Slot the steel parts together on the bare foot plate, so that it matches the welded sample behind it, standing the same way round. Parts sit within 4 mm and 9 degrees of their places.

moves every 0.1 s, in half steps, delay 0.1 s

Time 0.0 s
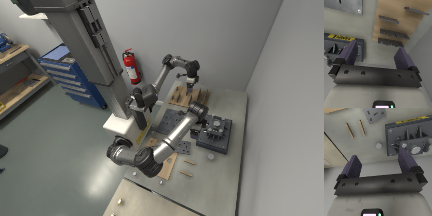C549 R524689360500600500539500592094e464658308 L531699461500600500539500592094e492681527

hold
B500504500
B500516500
B500531500
B501545500
B501555500
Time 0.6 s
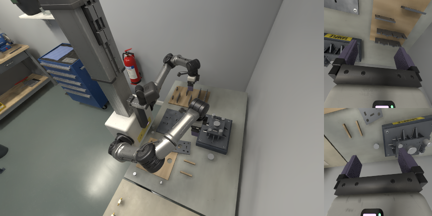C549 R528689370500600500539500592094e468658318 L535699471500600500539500592094e497681537

B500560500
B500558500
B501551500
B501540500
B500527500
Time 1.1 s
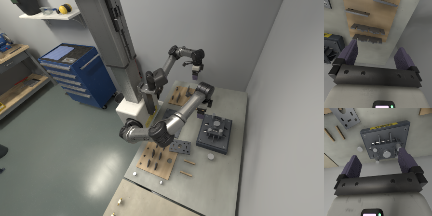C549 R540689397500600500539500592094e479658344 L547698498500600500539500592094e508681563

hold
hold
hold
hold
hold
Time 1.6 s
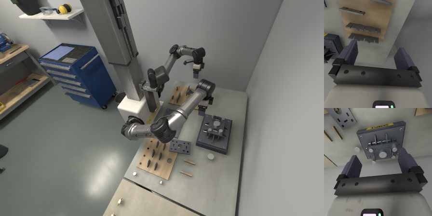C549 R541688398500600500539500592094e480658346 L547699499500600500539500592094e509681566

hold
hold
hold
hold
hold
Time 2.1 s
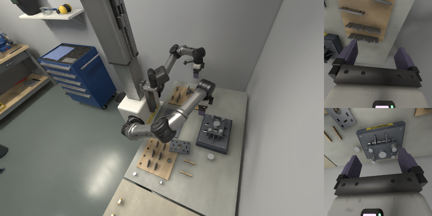C549 R541689399500600500539500592094e480658346 L547699500500600500539500592094e509681566

hold
R500496500 L500496500
R500490500e500490500 L500490500e500490500
R500484500e500482500 L500484500e500482500
R500478500e500476498 L500478500e500476500
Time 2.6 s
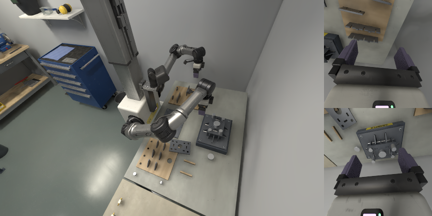C549 R541687399500600500539500592094e480656346 L547697500500600500539500592094e509679566

R500472500e500472500 L500472500e500472500
R500464500e500464500 L500464500e500464500
R500458500e500458500 L500458500e500458500
R500452500e500456500 L500452500e500454500
R500448500e500454502 L500448500e500452498
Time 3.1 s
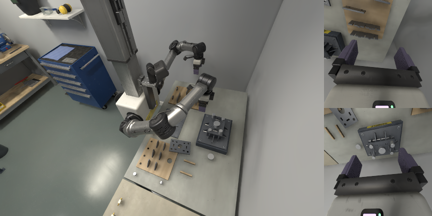C549 R541676399500600500539500592094e480647346 L547687500500600500539500592094e509670566

R500448500e499454504 L500448500e500452498
R500454500e500456502 L500454500e500456498
R500460500e500458500 L500460500e500460500
R500458500e500458500 L500458500e500458500
R500456500e500458500 L500456500e500456500
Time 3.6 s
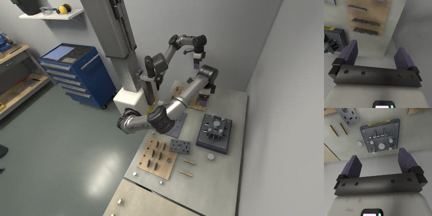C549 R541664399500600500539500592094e480635347 L547674500500600500539500592094e509658566

R500460500e500458500 L500458500e500458500
R500460500e500458500 L500460500e500460500
R500460500e500458500 L500460500e500460500
R500456500e500458500 L500458500e500458500
R500458500e500458500 L500458500e500458500
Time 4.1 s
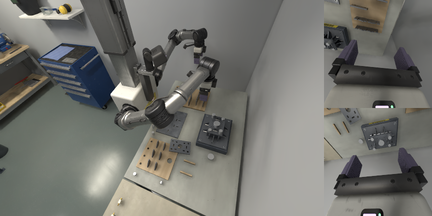C549 R541653399500600500539500592094e480624347 L547663500500600500539500592094e509647566

R500460500e500458500 L500460500e500458500
R500460500e500460500 L500460500e500460500
R500460500e500460500 L500460500e500460500
R500460500e500460500 L500460500e500460500
R500460500e500460500 L500460500e500460500
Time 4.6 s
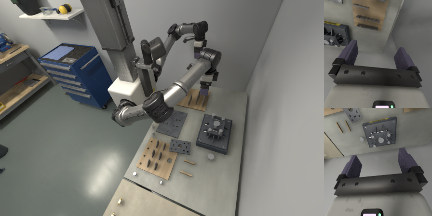C549 R541642399500600500539500592094e480613347 L547652500500600500539500592094e509636566

R500458500e500460500 L500460500e500460500
R500458500e500460500 L500458500e500458500
R500460500e500460500 L500458500e500458500
R500462500e500460500 L500460500e500460500
R500460500e500460500 L500460500e500460500
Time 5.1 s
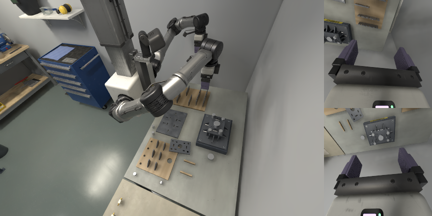C549 R541631399500600500539500592094e480602347 L547641500500600500539500592094e509625565

R500460500e500460500 L500460500e500460500
R500460500e500460500 L500460500e500460500
R500462500e500460500 L500462500e500460500
R500462500e500460500 L500462500e500462500
R500462500e500462498 L500462500e502462500
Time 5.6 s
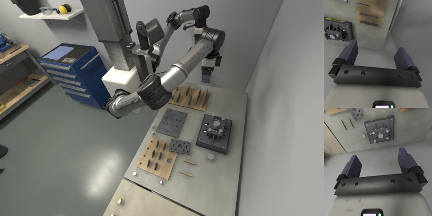C549 R541621399500600500539500592094e480592347 L547631500500600500539500592094e509615566

R500458500e500460500 L500460500e500460500
R500460500e500460500 L500460500e500460500
R500460500e500460500 L500460500e500460500
R500460500e500460500 L500460500e500460500
R500460500e500460500 L500460500e500460500
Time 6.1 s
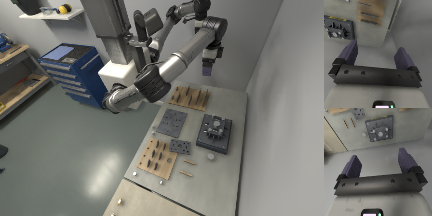C549 R541610399500600500539500592094e480581347 L547621500500600500539500592094e509604566

R500460500e500460500 L500458500e500458500
R500458500e500458500 L500458500e500458500
R500458500e500458500 L500460500e500458500
R500460500e500458500 L500460500e500460500
R500460500e500460500 L500458500e500460500
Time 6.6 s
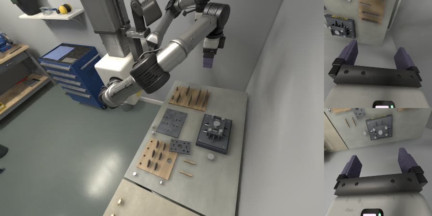C549 R541600399500600500539500592094e480570347 L547610500500600500539500592094e509593566

R500460500e500460500 L500460500e500460500
R500462500e500460498 L500464500e500462500
R500468500e501460496 L500468500e500462502
R500474500e501466496 L500472500e500468502
R500480500e500476498 L500480500e500476502
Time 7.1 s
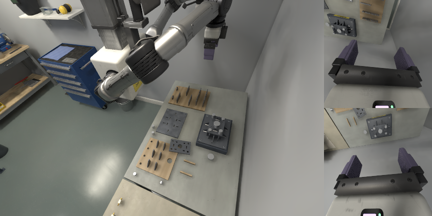C549 R541590399500600500539500592094e480560346 L547600500500600500539500592094e509583566

R500486500e500486500 L500488500e500486500
L500492500
hold
hold
hold
R500496500 L500496500
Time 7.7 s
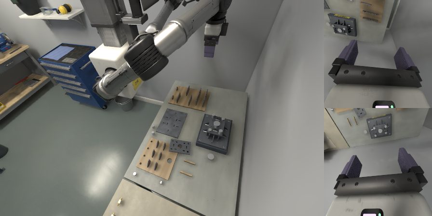C549 R541589399500600500539500592094e480558346 L547599500500600500539500592094e509581566

R500484500e500486500 L500486500e500486500
R500470500e500470500 L500472500e500472500
R500464500e500462498 L500464500e502464500
R500472500e500470498 L500472500e502470500
L500486500
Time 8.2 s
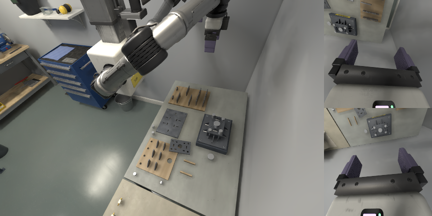C549 R541582399500600500539500592094e480552346 L547592500500600500539500592094e509575566

hold
hold
hold
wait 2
R500502500502500500500
R502508502506502501500
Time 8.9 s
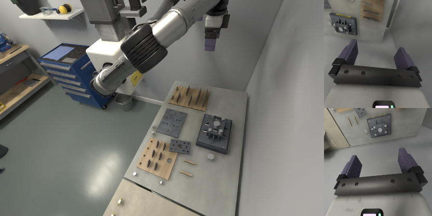C549 R541582399500600501539499592094e480552346 L547592500500600500539500592094e509575566

R504518503514506502500
R505528505520508503500
R507536507527512506500e505530470
R507544509535516510500e506536464
R507550509541522512500e505548456
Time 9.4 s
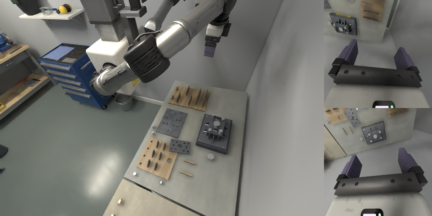C549 R542590401496598521547483586094e482558340 L547592500500600500539500592094e509575566

R506554511546526515500e504560448
R508554513552532518500e501568443
R508554511557538523500e495574441
R509554506560544528500e490582438
R512554500561552534500e484590437
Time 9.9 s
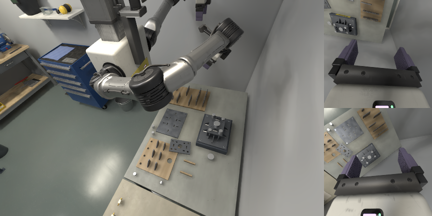C549 R544604403494575566576461552094e481577325 L547592500500600500539500592094e509575566

R515552492564558541500e476598435
R519556481565562547500e467600438
R521560467566566555500
R524568451565570561500
R524580437562574567500
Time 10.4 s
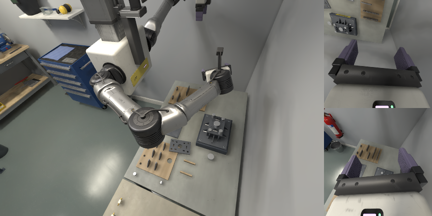C549 R550620397520529594598492482094e472603309 L547592500500600500539500592094e509575566

R520596422560576570500
R510614409559578576500
R496632400556578580500
R478648395550578581500
R456662394546578582500
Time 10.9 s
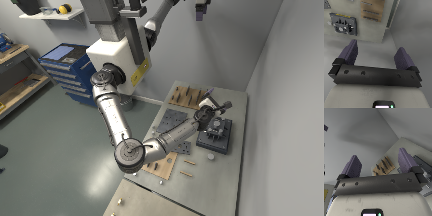C549 R550651373569516571543569442094e450626299 L547592500500600500539500592094e509575566

R431670396541578584500
R404672402538576583500
R381666410532572582500e402534491
R360658423526568579500e406524493
R344642437520564576500e413512496
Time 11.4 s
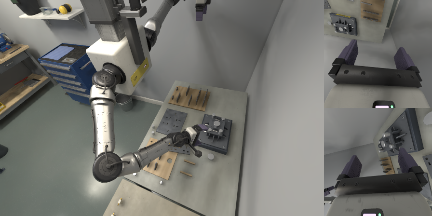C549 R523696348576558529448581473094e424636295 L547592500500600500539500592094e509575566

R334622447515560573500e419502497
R328602459509556570500e427494499
R331582469506550566500e437490500
R340562477503544559500e443488501
R353544483501536555500e451488502
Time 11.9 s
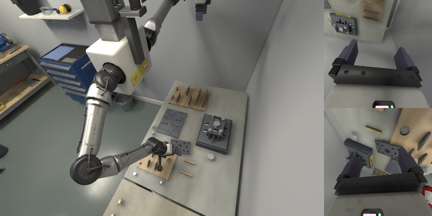C549 R479721338537593506408535517094e405635295 L547592500500600500539500592094e509575566

R370530490500530549500
R390518493498524540500
R410510496497520532500
R434504498498514524500
R458502499499508516500
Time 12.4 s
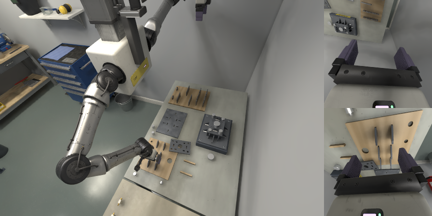C549 R450726336503600500408503538094e397631295 L547592500500600500539500592094e509575566

R480502499499504508500
hold
R500500500
hold
hold
R495518503500500500460 L500518498500506500460
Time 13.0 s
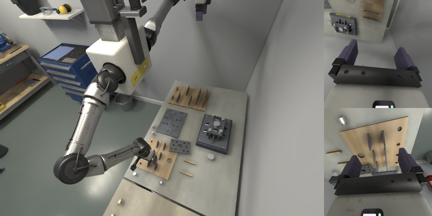C549 R447726336500600500408500540094e396631295 L547592500500600500539500592094e509575566

R489538506500500500460 L501540494500514500460e513534506
R480562509500500500460 L502570490500522500460e521554507
R478574509500500500460 L502594488500528500500e521566509
R483564507500500500460 L500606488500532500500
R491542503500500500460 L500610488500534500460
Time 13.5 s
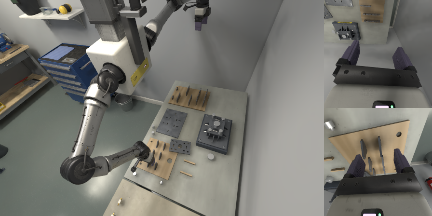C549 R443741338500600500408500540065e399639297 L548611497500600500557500582077e513587568

R498520500500500500460 L502608486500536500460
R500506500500500500466 L502608484500536500460
L500608486498536500464
L500610486498534500500
L502610486500534500500e515530494
